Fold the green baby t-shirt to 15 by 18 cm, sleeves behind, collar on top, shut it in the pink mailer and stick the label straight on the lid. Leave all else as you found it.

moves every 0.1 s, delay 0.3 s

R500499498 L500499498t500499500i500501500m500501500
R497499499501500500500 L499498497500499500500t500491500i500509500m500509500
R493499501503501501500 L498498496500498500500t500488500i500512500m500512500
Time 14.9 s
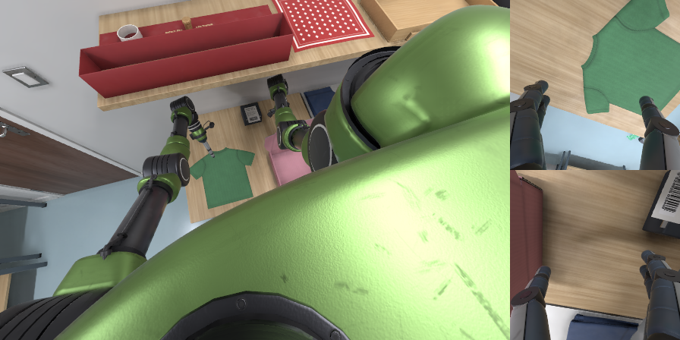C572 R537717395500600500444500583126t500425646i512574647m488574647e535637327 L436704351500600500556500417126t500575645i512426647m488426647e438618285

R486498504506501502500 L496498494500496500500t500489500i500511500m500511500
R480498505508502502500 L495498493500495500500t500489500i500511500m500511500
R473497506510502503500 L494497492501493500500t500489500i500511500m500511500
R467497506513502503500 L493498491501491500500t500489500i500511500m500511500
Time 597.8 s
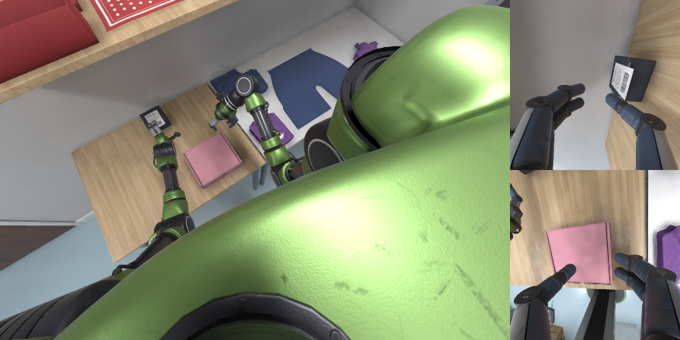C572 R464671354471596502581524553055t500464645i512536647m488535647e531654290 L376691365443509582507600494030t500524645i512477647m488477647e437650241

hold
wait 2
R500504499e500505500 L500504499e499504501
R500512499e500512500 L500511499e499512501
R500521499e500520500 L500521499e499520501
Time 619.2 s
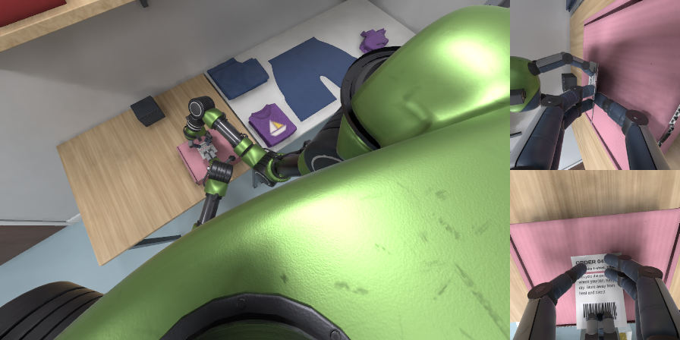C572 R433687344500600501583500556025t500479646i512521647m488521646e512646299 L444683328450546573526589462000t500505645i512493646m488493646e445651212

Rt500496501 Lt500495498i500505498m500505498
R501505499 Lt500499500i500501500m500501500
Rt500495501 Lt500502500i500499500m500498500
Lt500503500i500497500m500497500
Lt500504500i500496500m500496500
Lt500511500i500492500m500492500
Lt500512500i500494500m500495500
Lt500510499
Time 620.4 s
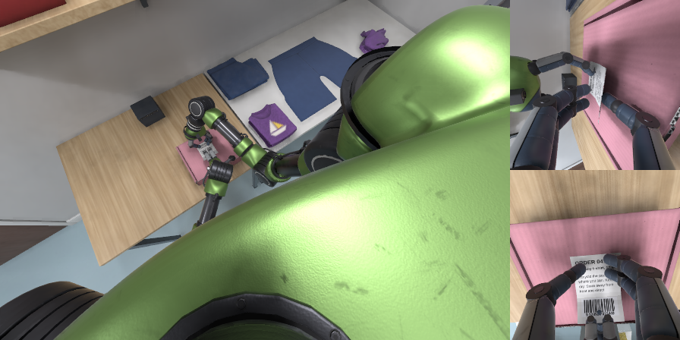C572 R433687344500600501583500556025t500478645i512520647m488521646e512646298 L444683328450546573526589462017t500519645i512485646m488485646e445651211

Ri500502501 L501498499t500498500
Lt500497500
Rt500495502
R501503499 Lt500497500
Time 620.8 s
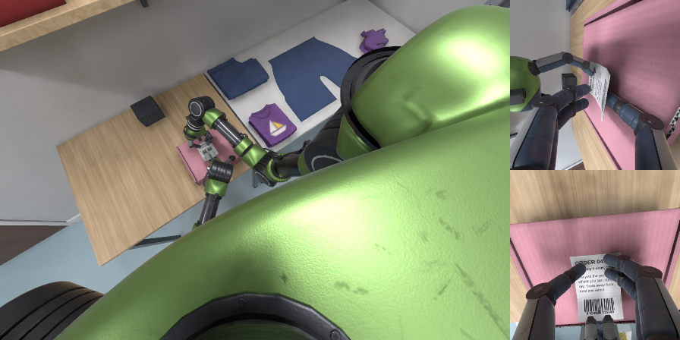C572 R433687344500600501583500556025t500478645i512520647m488521646e512646298 L444683328450546573526589462020t500522645i512484646m488484646e445651211

L501499499
Lt500498500
Rt500495501 L500499499t500499500
Lt500499500
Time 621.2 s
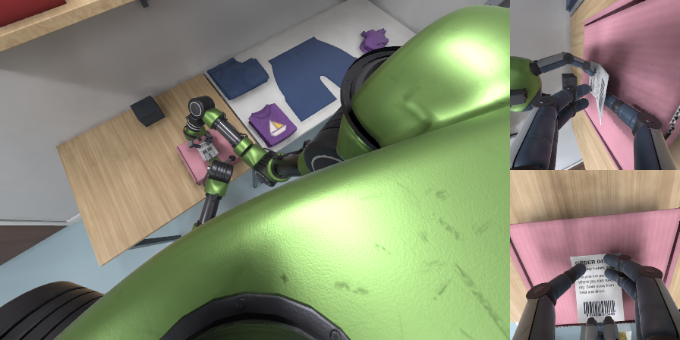C572 R433687344500600501583500556025t500478645i512521647m488521646e512646298 L445682328450546573526589462017t500519645i512484646m488484646e445651211

Lt500499500
hold
Lt500499500
Ri500503500
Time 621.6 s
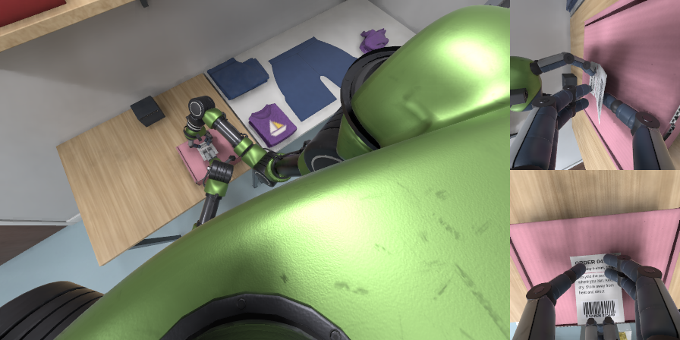C572 R433687344500600501583500556025t500478645i512520647m488521646e512646298 L445682328450546573526589462016t500517645i512484646m488484646e445651211

Lt500500501
L500499498
Rt500495502
Ri500502501
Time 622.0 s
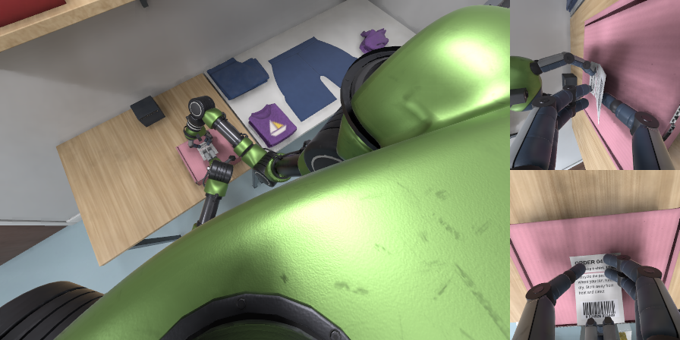C572 R433687344500600501583500556026t500478645i512520647m488521646e512646298 L445682328450546573526589462015t500516645i512484646m488484646e445651211

L500500499
Lt500500499
hold
Ri500500501 L501500499
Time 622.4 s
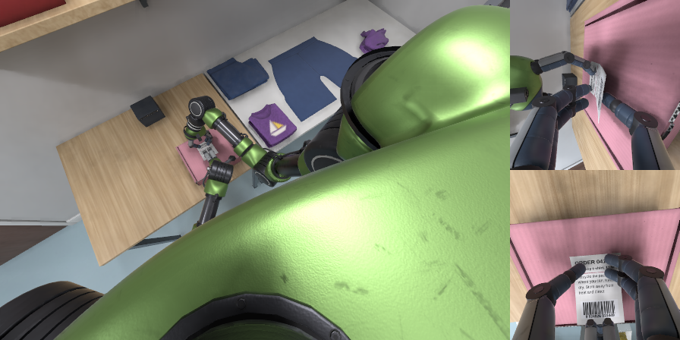C572 R433687344500600501583500556027t500478646i512522647m488521646e512646298 L445682327450546573526589462016t500517646i512484646m488484646e445651211

L502499498
L504499496
L505499495
Rt500496501 L507499493499500499500
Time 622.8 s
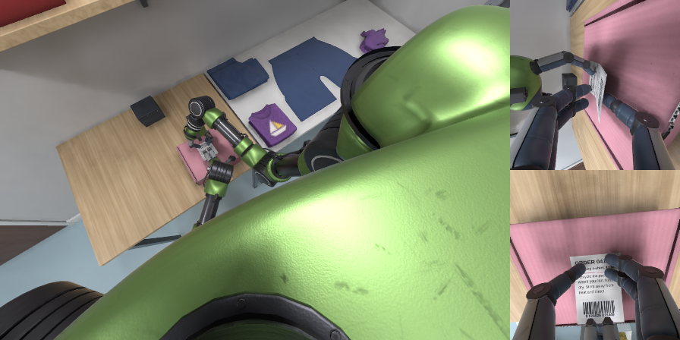C572 R433687344500600501583500556027t500478646i512522647m488521646e512646298 L445682327450546573526589462016t500517646i512484646m488484646e445651211

Ri500500499 L507498491
L508497490t500498498
Ri500499499 L508497489t500497498
Rt500498500 L508497488
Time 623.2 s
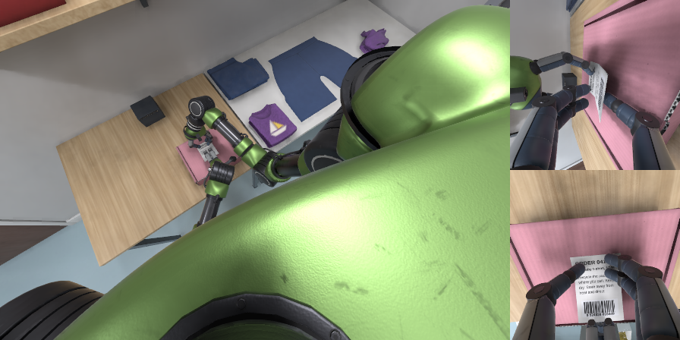C572 R433687344500600501583500556028t500477646i512522647m488521646e512646298 L446682326450547573526589462018t500519646i512484646m488484646e445651210

Rt500499500 L507497487499500499500
L508496486
Rt500502500i500499500m500499500 L507496485499500499500
Rt500507498i500496499m500496499 L506494482
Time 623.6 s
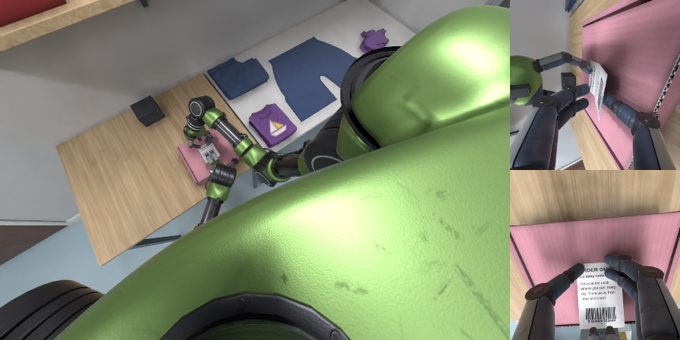C572 R433687344500600500583500556028t500476646i512521646m488521646e512646298 L448681323450547573527588461016t500518645i512484646m488484646e444651209

Rt500511497i500493498m500493498 L504492479499499499500
Rt500511497i500493498 L502490477498498499500
Rt500505499i500496500 L499489475498497499500t500500501
Rt500499501i500500501m500501501 L495488475498497499500
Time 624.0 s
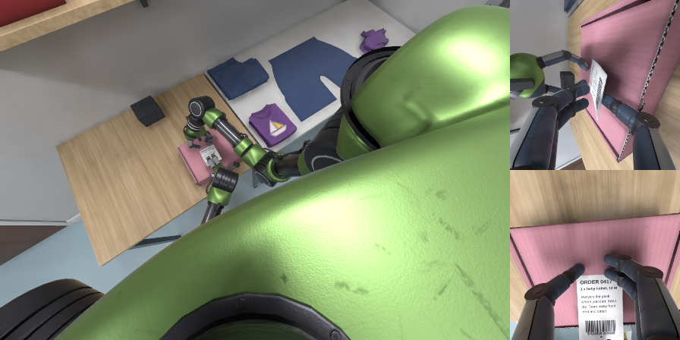C572 R433687344500600500583500556025t500477645i512520646m488519646e512646298 L450680318451549572528587460015t500516644i512484646m488484646e442651205

Rt500496501i500502501m500503501 L491488476498497499500
Rt500491502i500507502m500507502 L487487478498497499500t500501500
Rt500490503i500508503 L484487479498497499500t500501500
Rt500491503i500509503m500505502 L483487480499497499500
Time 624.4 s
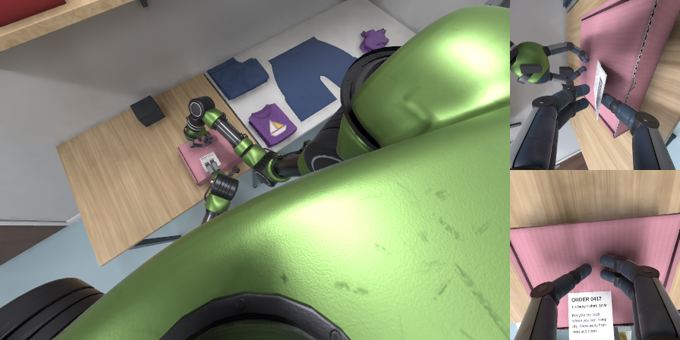C572 R434687344500600501583499556011t500486643i512515645m488514645e512646298 L450676309449551570530586459015t500516645i512484646m488484646e440650200

Rt500492502i500508502m500504501 L482488479498497499500
Rt500493502m500502501 L481488480498497499500
Ri500507502 L481488481498498499500
Rm500501500 L481488484499498499500
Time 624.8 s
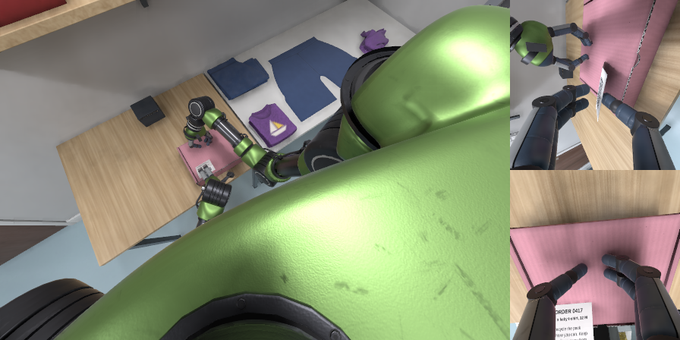C572 R433687344500600501583499556022t500480645i512518646m488520646e512646298 L445672302448553567533585458016t500517645i512484646m488484646e438649194

L482490485499498499500
L484491488499498499500
Ri500504501m500499500 L487493490499498499500
L492495494t500501501
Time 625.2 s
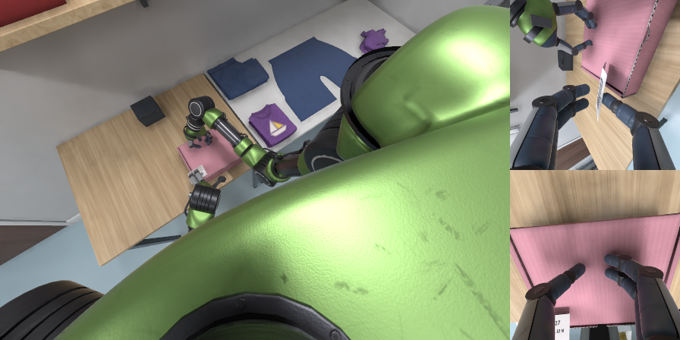C572 R433687344500600501583499556027t500477645i512522647m488521647e512646298 L438668295447556564535583457016t500517645i512484646m488484646e438647188

hold
hold
hold
Ri500503501
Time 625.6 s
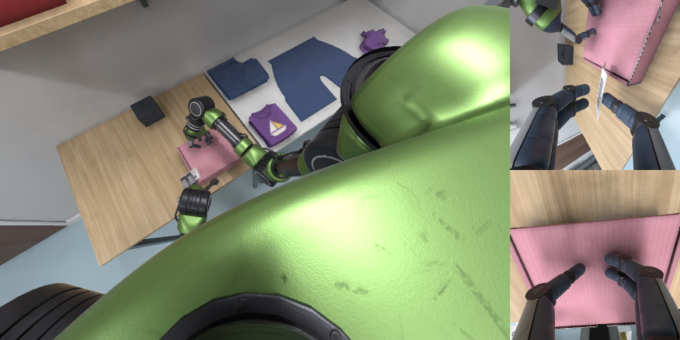C572 R433687344500600501583499556027t500477645i512522647m488521647e512646299 L433665292447557563538582457016t500517646i512484646m488484646e440646185

hold
R501502499 L502500501t500499499
R501500499t500496502 L504500504
R501498499 L506500507
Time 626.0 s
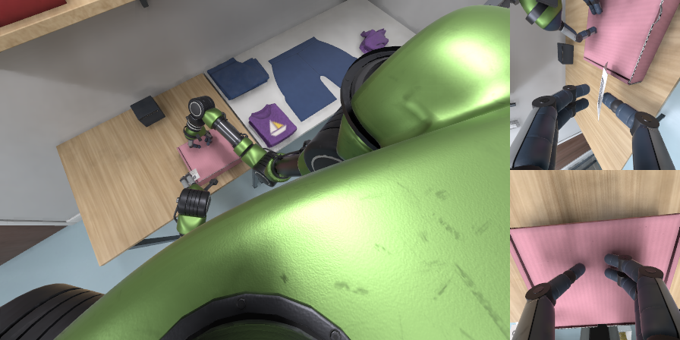C572 R433687344500600501583500556027t500477645i512522647m488521647e512646298 L433665291447557562538582457017t500518646i512484646m488484646e440646184

R500495500t500497501i500502501 L507499510501501501500
R500493500i500499500 L508499511
R500490500t500501499i500497499 L509500512
R500489500t500503499 L509500512501501500500
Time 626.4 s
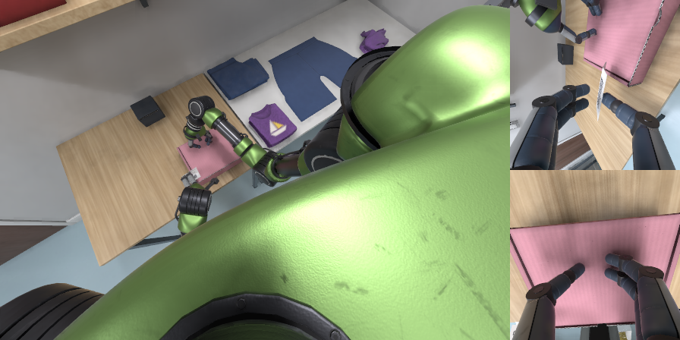C572 R433687344500600501583499556029t500476646i512524647m488521647e512646298 L434665293447557562538582457016t500517645i512484646m488484646e440647186

R500488500t500503499 L509500514502501500500
R499488501 L509500515
R499487503 L509501516502501501500
R498487504 L509501516
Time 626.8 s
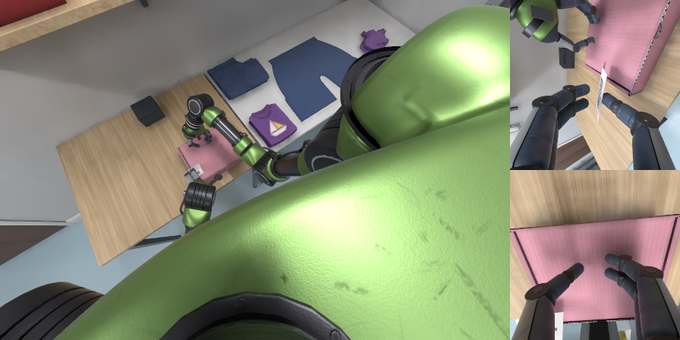C572 R433684344500600501583499556030t500475646i512522647m488521647e512645299 L436665296447556563536583457016t500517645i512484646m488484646e440648190

R497487505 L509501516502501501500
R496488505 L509501516
R496488507 L508501517502501501500
R496488507 L508501517
